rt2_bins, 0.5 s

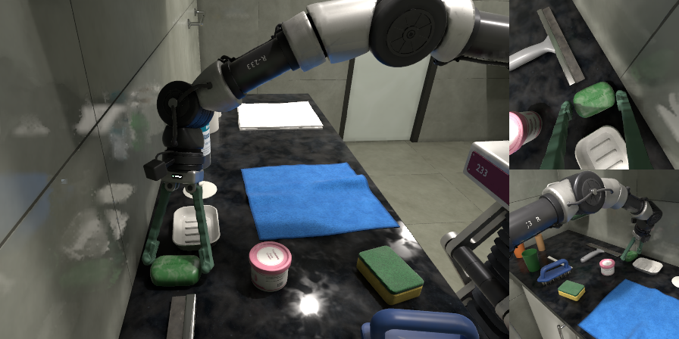R 775 77 29, 10 39 -91, 96 -27 -1, 87. Camera 692 536 461, -9 -87 -49, -100 9 2

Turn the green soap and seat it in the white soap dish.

0 130 129 127 128 128 134 14
